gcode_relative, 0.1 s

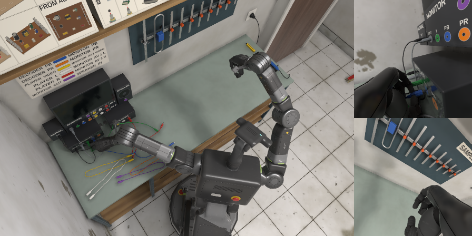R 501 59 527, 0 0 -100, 87 50 0, 8, tips 18 31 106, 18 64 108, 7 43 74, -10 40 66, -22 39 60. L 183 780 27, 10 62 -78, 65 -64 -42, 1, tips 19 -35 106, 19 -57 108, 7 -45 63, -10 -43 57, -22 -41 51. Base. Camera -344 288 1604, 45 1 -89, 15 -99 6

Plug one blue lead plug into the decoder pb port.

T1 G91 G1 X0.0 Y0.0 Z0.0 A0.0 B0.0 C0.0 S8.4
T2 G91 G1 X0.3 Y0.4 Z-0.2 A0.0 B0.0 C0.0 S0.0
